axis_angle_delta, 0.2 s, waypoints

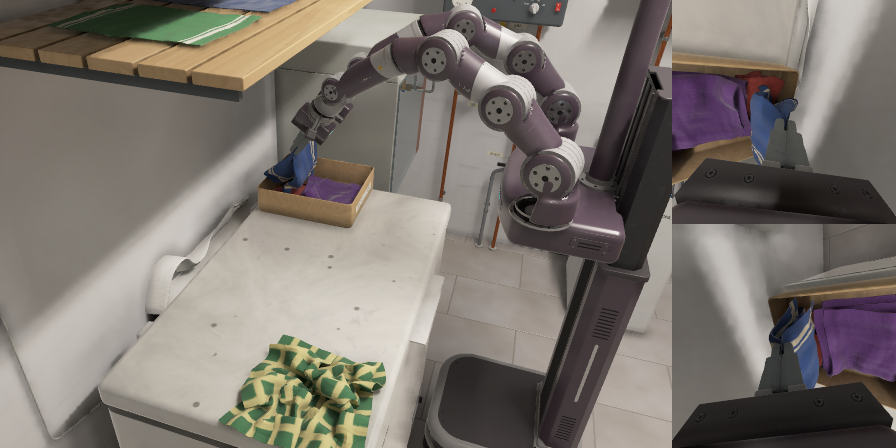R 679 -72 184, 54 12 -83, -84 -1 -54, 4. L 678 54 185, 54 -12 -83, 84 1 54, 3. Base. Camera 147 1277 812, 27 -79 -54, -94 -34 2

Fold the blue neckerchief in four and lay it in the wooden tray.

right position: -3.2 -0.1 -2.0; rotation: -0.02 1.00 0.00 5.3; gripper: 0.1
left position: -3.2 -0.1 -2.0; rotation: -0.01 1.00 0.00 5.4; gripper: 0.5
base: 0.0 0.0 0.0
